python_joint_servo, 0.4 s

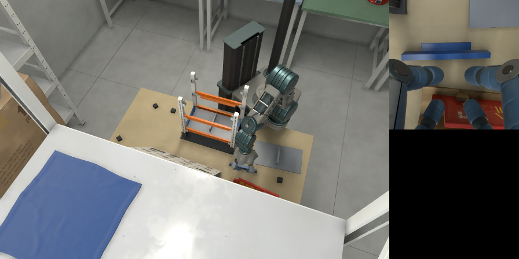R joints 31 55 9 136 -5 37 -71, 249 -343 98, 7 5 -100, 98 -20 6, 42, tips 0 -31 157, 31 0 157, 0 31 158, -31 0 157. Torso joints 588. Base. Camera 628 -901 1481, -43 31 -85, 63 78 -4
arm.servo_j([0.535, 0.960, 0.162, 2.369, -0.095, 0.648, -1.242])
arm.gripper.move(0.042)
arm.move_thumb(0.000, -0.031, 0.157)
arm.move_index(0.031, 0.000, 0.157)
arm.move_middle(0.000, 0.031, 0.158)
arm.move_ring(-0.031, 0.000, 0.157)
torso.move(0.588)
base.move(0.000, 0.000, 0.000)

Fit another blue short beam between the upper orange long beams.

arm.servo_j([0.458, 1.096, 0.279, 2.407, -0.083, 0.498, -1.319])
arm.move_index(0.032, 0.000, 0.157)
